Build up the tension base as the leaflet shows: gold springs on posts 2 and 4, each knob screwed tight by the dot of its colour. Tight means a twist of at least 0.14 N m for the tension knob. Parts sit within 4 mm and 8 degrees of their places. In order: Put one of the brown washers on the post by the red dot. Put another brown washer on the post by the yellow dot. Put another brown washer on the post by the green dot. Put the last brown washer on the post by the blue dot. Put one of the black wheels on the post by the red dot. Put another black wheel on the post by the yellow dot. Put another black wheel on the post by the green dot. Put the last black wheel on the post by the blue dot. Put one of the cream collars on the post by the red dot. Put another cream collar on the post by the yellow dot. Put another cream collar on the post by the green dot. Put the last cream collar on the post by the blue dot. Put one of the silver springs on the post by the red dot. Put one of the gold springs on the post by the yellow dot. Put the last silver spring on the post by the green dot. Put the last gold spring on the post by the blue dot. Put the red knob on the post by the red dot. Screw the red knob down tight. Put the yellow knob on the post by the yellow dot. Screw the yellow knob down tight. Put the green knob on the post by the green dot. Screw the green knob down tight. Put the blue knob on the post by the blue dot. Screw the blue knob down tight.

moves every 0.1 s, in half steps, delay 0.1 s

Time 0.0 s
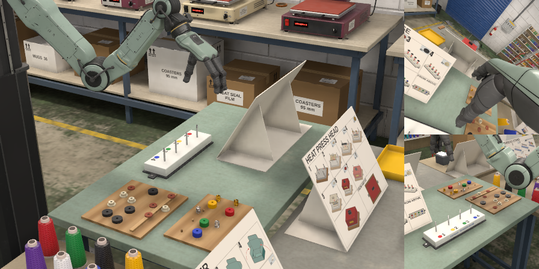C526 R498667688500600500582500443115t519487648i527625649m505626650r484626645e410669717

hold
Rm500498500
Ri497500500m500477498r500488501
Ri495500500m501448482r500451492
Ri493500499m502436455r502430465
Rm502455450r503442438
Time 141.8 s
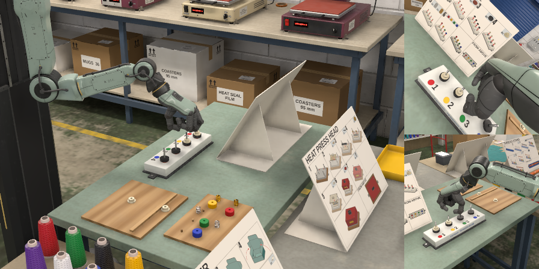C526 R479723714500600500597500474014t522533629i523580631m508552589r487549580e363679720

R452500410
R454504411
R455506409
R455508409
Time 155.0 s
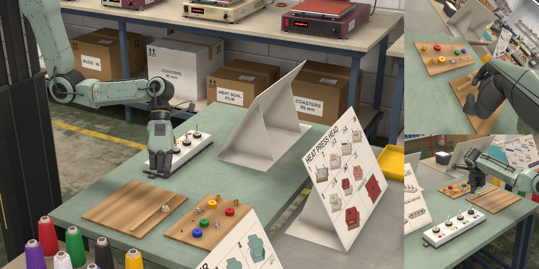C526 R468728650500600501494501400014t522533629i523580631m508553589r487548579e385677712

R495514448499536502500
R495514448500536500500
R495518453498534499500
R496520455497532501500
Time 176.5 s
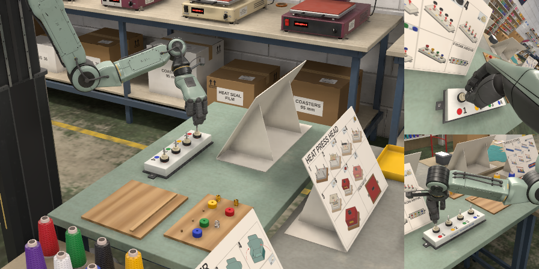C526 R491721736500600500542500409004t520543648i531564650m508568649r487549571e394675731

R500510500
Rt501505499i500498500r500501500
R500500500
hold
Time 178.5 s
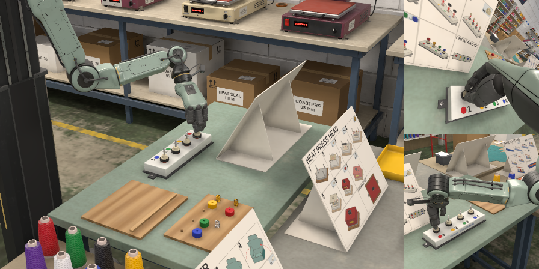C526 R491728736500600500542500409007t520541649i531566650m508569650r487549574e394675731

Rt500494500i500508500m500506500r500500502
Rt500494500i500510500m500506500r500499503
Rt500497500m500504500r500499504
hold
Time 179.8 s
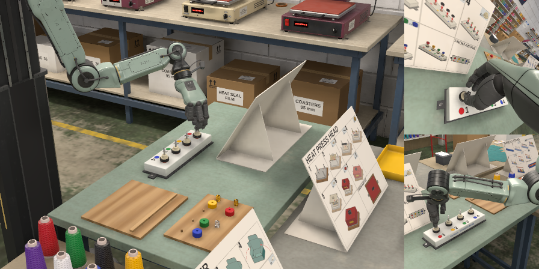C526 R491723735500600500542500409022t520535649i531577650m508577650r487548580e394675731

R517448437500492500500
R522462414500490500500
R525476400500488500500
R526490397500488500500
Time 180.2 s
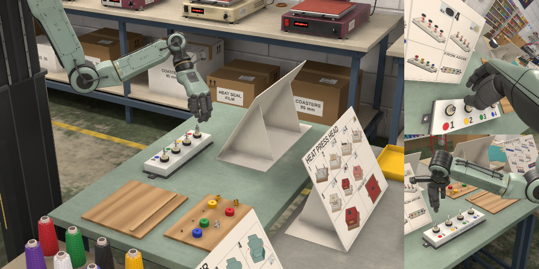C526 R494712723500600500547500412022t520535649i531577650m508577650r487548580e395675727

R526496397498488499500
R526502397498488499500
R526508397498488499500
R526512397498488499500
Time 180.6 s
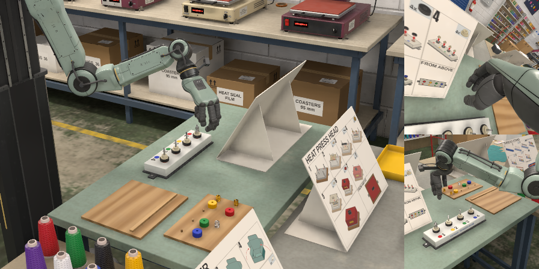C526 R500710700500600501556501417022t520535649i531577650m508577650r487548580e397675721

R526516397498488499500
R526518397499488497500
R526520397499488497500
R527524399498488499500
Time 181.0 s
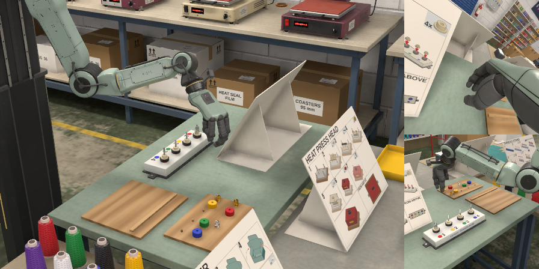C526 R506714677499600501563501423022t520535649i531577650m508577650r487548580e401673713

R527528399498490499500
R526530401499490497500
R526534403499488497500
R524536406499488497500
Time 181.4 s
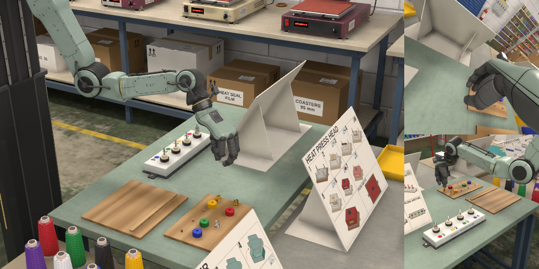C526 R512719654499600501570501429022t520535649i531577650m508577650r487548580e408669703

R522538414499490497500
R518540430498494499500
R513540448498496499500
R509534469499496497500
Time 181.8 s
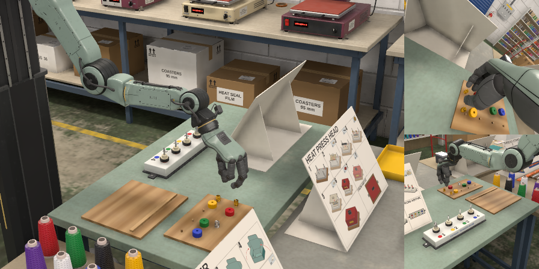C526 R517728635499600501575501434022t520535649i531577650m508577650r487548580e416662692

R506528485
R502520496
R500510500
hold
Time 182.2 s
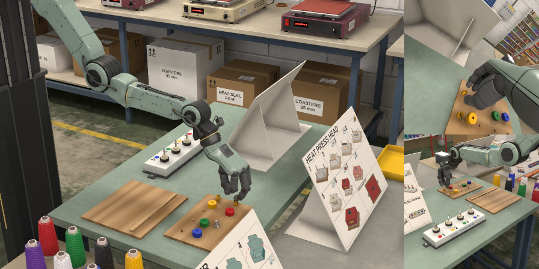C526 R518734630500600501576501436022t520535649i531577650m508577650r487548580e419658688

hold
hold
R506510501
R512522504
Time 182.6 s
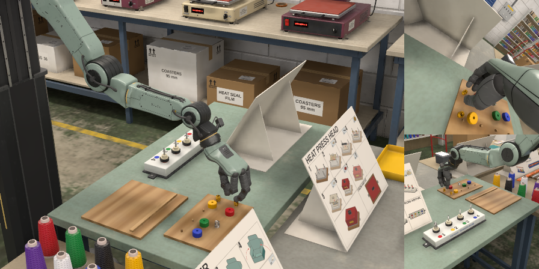C526 R518734630500600500576500435022t520535649i531577650m508577650r487548580e419658689

R510526503
R504522502
R500516500
R498510499
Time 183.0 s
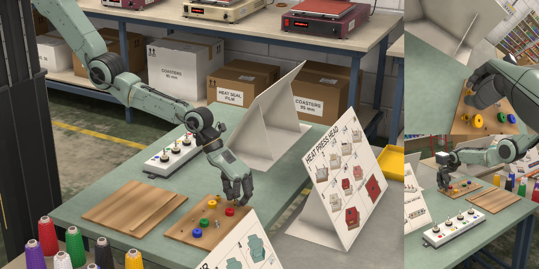C526 R520739631500600500576500435022t520535649i531577650m508577650r487548580e422656687

hold
hold
hold
Rt500503500i500497500m500498500
Rt500506500i500493500m500495500
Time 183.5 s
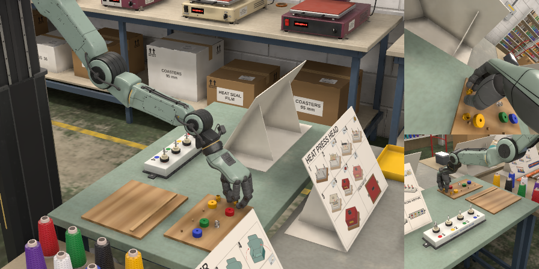C526 R520741631500600500576500435022t520535649i531577650m508577650r487548580e423655687

Rt500506500m500495500
Rt500506500i499493500m500495500
Rt500506500i499493500m500495500
Rt500505500i500493500m500495500
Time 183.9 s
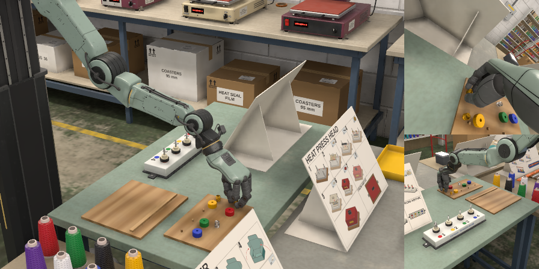C526 R520741631500600500576500435009t520542649i531570651m508571650r487548580e423655687

Rt500501499i500497499m500497500
Rt500505498i499497498m500498499r500500499
Rt500507497i499497498r500500497
Rr500500496
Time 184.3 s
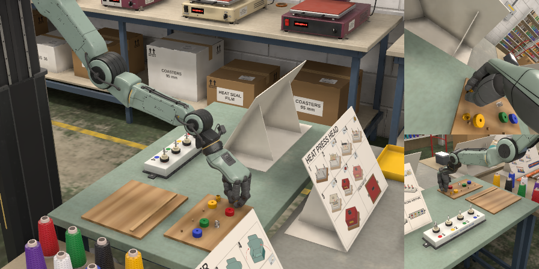C526 R520740631500600500576500435004t520543649i531566650m508568650r487548579e423655687

R500498500m499498498r500500496
R500490500r500500497
R499480502t501505499r500501497
R496468512
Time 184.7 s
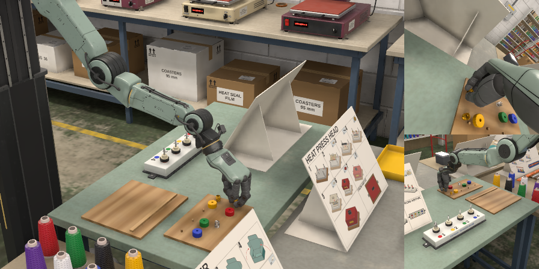C526 R520740631500600500576500435003t519545648i531566650m508569649r487548575e422656687

R491460522
R482458538r500501498
R476464555
R470468570
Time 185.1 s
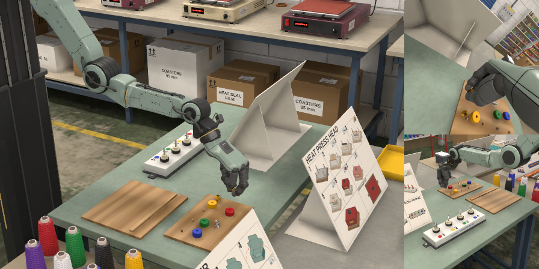C526 R518732636501600500576500435003t520545649i531565650m508569649r487550572e416662692

R467472582
R461476588
R459480592
R461484592
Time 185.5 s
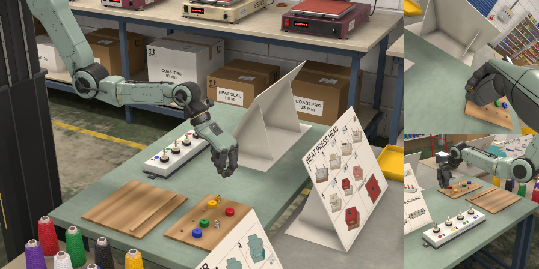C526 R510725653501600500576499435003t520545649i531565650m507569649r487550571e405670703

R461486592
R461486592
R461488592
R459492592
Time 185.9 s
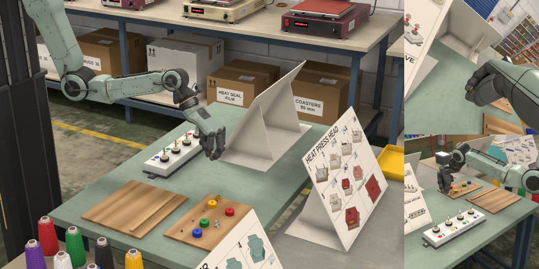C526 R502721673501600500576499435003t520545649i531565650m508569649r487550571e393675712

R458492593
R460492594
R461494592
R462498591
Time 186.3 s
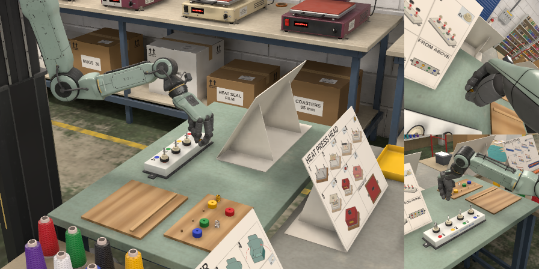C526 R492719694501600500576499435003t520545649i531565650m507569649r487550571e382678718

R464498587
R468500578
R473502565
R479506550
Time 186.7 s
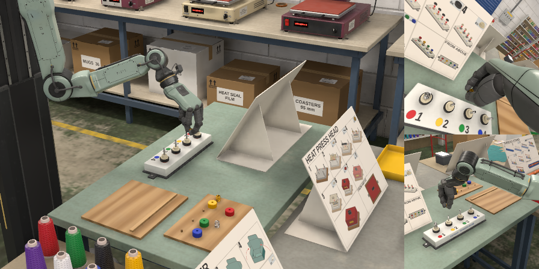C526 R485718712501600500576499435003t520545649i531565650m507569649r487550571e374679721

R486506536
R492506520
R496506507
hold
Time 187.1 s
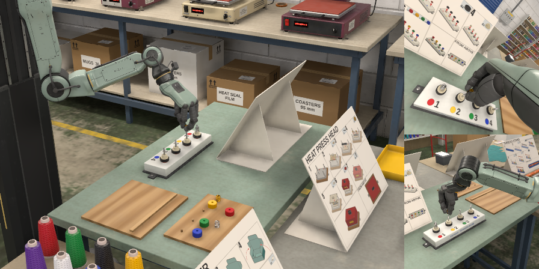C526 R481719721500600500576499435003t520545649i531565650m507569649r487550571e372679721

hold
R500500500
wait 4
R502504501
R503510504
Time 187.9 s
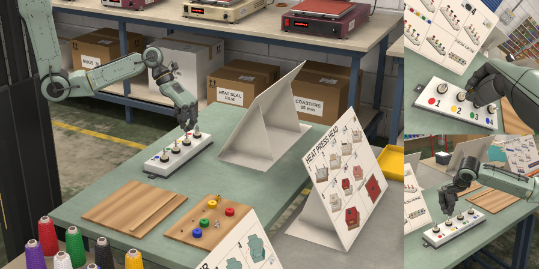C526 R481720721500600500576500435003t520545649i531565650m507569649r487550571e372679721

R503514504
R502516501
R500510500
hold
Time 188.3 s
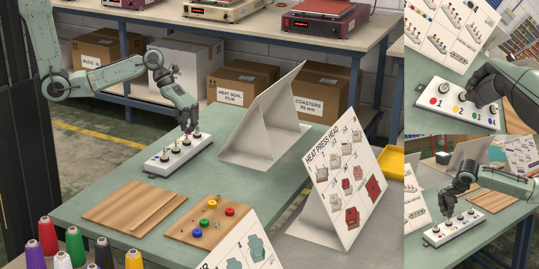C526 R482722721500600500576500435003t520545649i531565650m507569649r487550571e372679721

hold
R500514500
R500526500t500504499m501498500r500500501
R500524500t500503499m501499500
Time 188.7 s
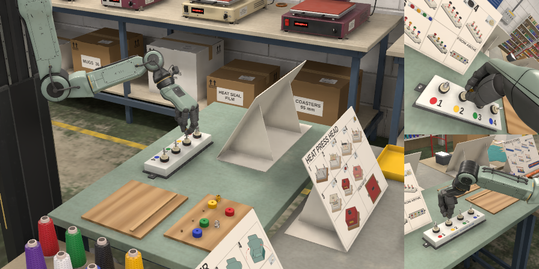C526 R481724721500600500576500435003t520545649i531565650m507569649r487550571e372679721

R500514500i499498500r500499502
R500508500t500503499r500499502
Rr500499502
Rt500502499i500498499r500500502
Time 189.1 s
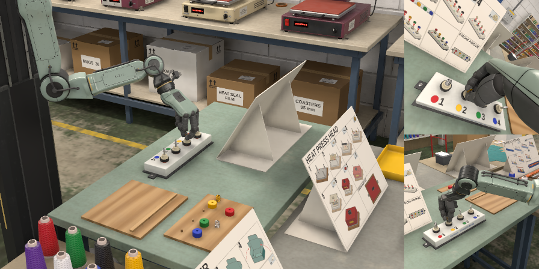C526 R481728721500600500576500435004t520545649i531566651m508569650r487549573e371679721

hold
Rt500502500i500499500
Rt500501500i499500500m500499500
Rt500501500i499501500m500501500r500500499
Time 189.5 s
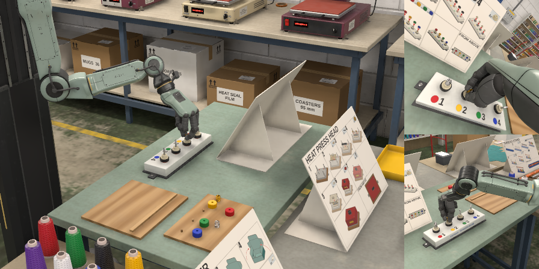C526 R481728721500600500576500435004t519544649i531565650m508569650r487549575e371679721

Rt500499500
Ri500501500m500502500
R500498500t500499500i500501500
Rt500497500i500503500m500504500
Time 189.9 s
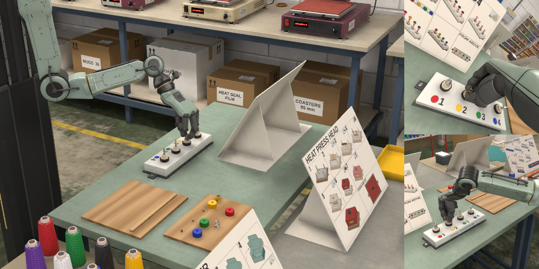C526 R481728721500600500576500435007t519543649i530567651m508570650r487549574e371679721

Rt500494500i500508500m500506500r500499502
Rt500493500i500510500m500506500r500499504
Rt500496500i500507500m500503500r500499504
Rr500500503
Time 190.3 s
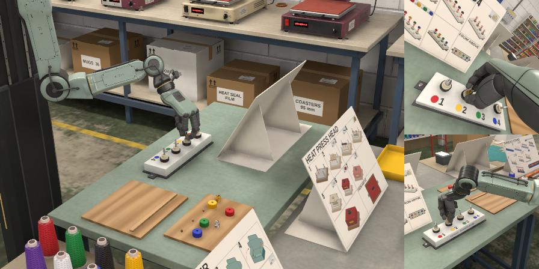C526 R481728721500600500576500435019t519537649i530574650m508576650r487548576e371679721

Rr500500502
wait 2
R500498500
R500490500
R498478499
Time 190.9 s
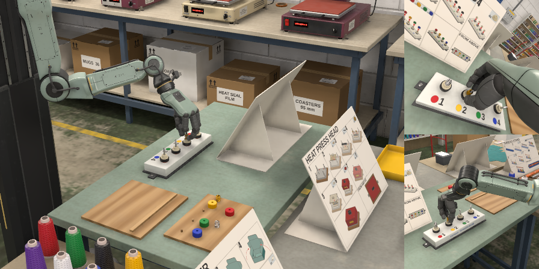C526 R481727721500600500576500435022t519536649i530577650m508577650r487548579e371679721

R500462496
R502450488
R508444463503504499500
R511446436503510499500
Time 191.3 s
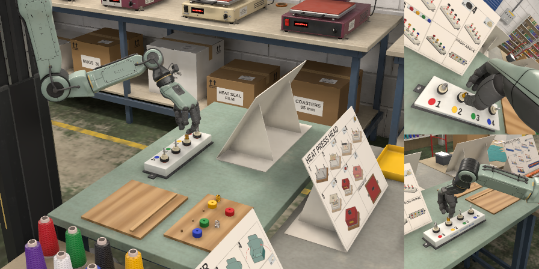C526 R482720720500600500576500435022t519536649i530577650m508577650r487548579e372679721

R516458413503514499500
R519472402502514496500
R518486396502516496500
R518494395502516496500
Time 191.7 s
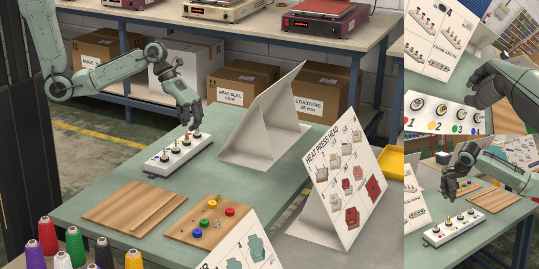C526 R485710703502600503570501429022t519536649i530577650m508577650r487548579e377679720

R519500393503516495500
R519504393503516495500
R518508395500516496500
R518510395500516496500
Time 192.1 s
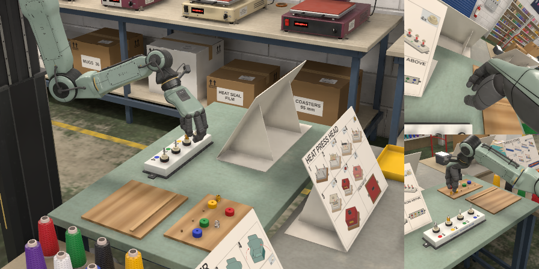C526 R489710679506600506561501421022t519536649i530577650m508577650r487548579e384678716

R518514395501516494500
R518516395501516494500
R518518396500516496500
R519522397500516496500
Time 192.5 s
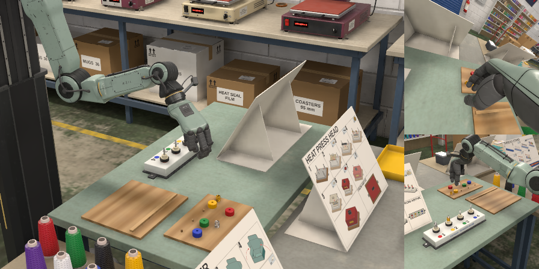C526 R493713656510599507552501414022t519536649i530577650m508577650r487548579e391675709

R519524397501518494500
R518526399501518494500
R517530401498516495500
R517534401498514495500
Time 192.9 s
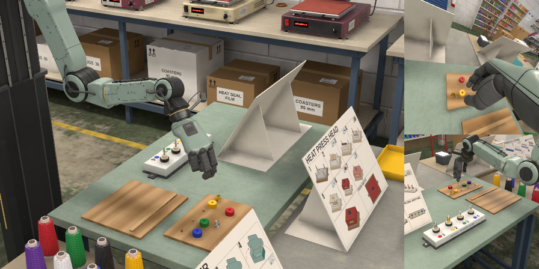C526 R497718633514599508540502409022t519536649i530577650m508577650r487548579e400671699

R517536405501514494500
R517538414500514496500
R513540430498512495500
R511538449497508496500
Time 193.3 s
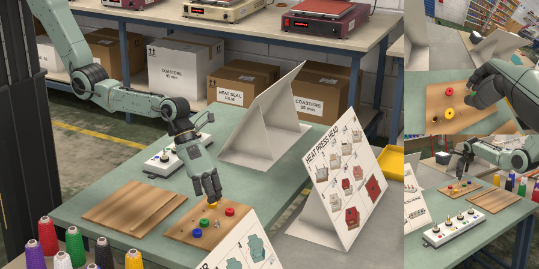C526 R501726612518598507531502405022t519536649i530577650m508577650r487548579e409664687

R505534469499506497500
R504528484
R503520495498502499500
R503508499
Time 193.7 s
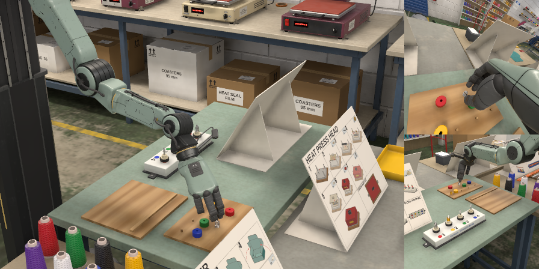C526 R502733604520598507526501404022t519536649i530577650m508577650r487548579e414658681

hold
hold
hold
R506512501
